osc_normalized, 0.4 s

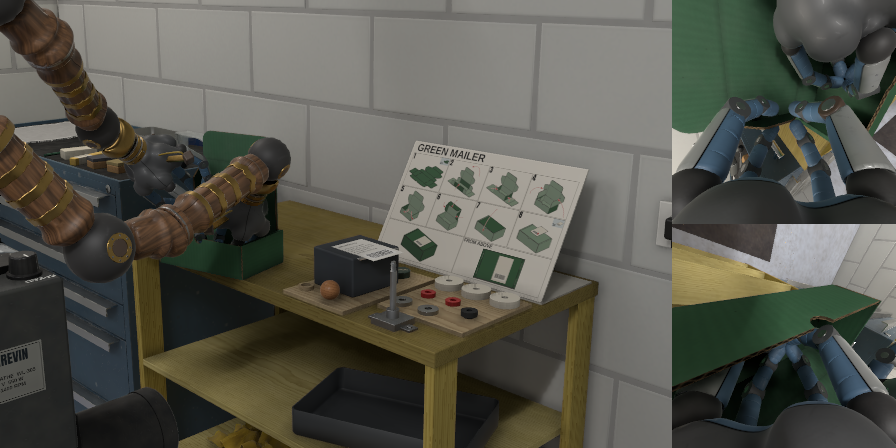R 757 -5 18, -2 61 -79, 45 72 54, 2, tips 0 -9 172, 14 1 176, 1 13 176, -12 2 174. L 750 61 138, 80 10 -59, -21 -87 -44, 29, tips 0 23 179, 23 0 179, -2 -26 180, -23 3 178. Base. Camera -244 -1490 573, 64 72 -27, 74 -67 0

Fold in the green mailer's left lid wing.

[0.000, 0.000, 0.000, 0.000, 0.000, 0.000, 0.87, 0.000, -0.009, 0.002, 0.020, 0.000, 0.008, 0.000, 0.019, 0.008, -0.022, 0.001, 0.011, -0.251, 0.216, 0.122, 0.116, 0.101, -0.576, 0.74, 0.000, 0.000, 0.000, 0.000, 0.000, 0.000, 0.008, 0.009, -0.005, -0.002, -0.020, -0.002, 0.000, 0.000, 0.000]
